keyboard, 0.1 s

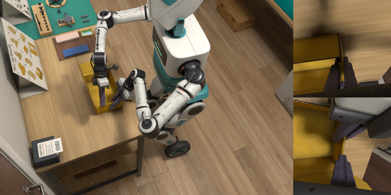R -175 1334 791, 2 89 -45, 37 -43 -82, 0. L -132 1383 804, -55 80 -24, 40 0 -92, 9. Base. Camera 1424, 4 85 53, 100 -5 0

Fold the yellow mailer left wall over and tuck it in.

R> f4 w1 L> z7
